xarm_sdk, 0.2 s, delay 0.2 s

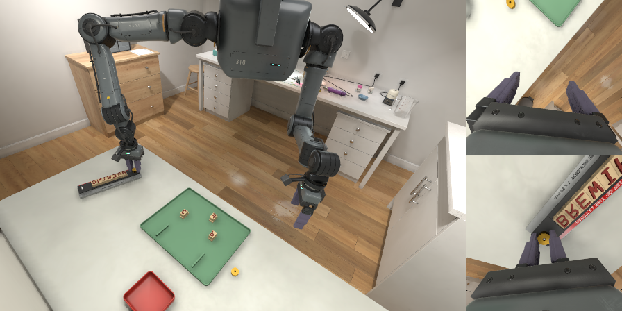R 183 -514 838, 0 0 -100, -11 -99 0, 23. L 520 125 977, 8 -12 -99, -98 19 -10, 94. Base. Camera 973 -172 1580, -77 10 -63, 5 99 10
right.set_servo_cartesian([183.2, -514.4, 838.1, 179.9, 0.1, -6.5])
right.set_gripper_position(212)
left.set_servo_cartesian([519.6, 124.9, 976.9, -174.4, -5.7, -101.8])
left.set_gripper_position(850)
base.move(0.0, 0.0, 0.0)

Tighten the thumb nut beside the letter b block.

right.set_servo_cartesian([183.8, -515.3, 838.2, 179.9, -0.4, -57.3])
right.set_gripper_position(166)
left.set_servo_cartesian([519.8, 124.6, 977.0, -174.4, -5.7, -101.8])
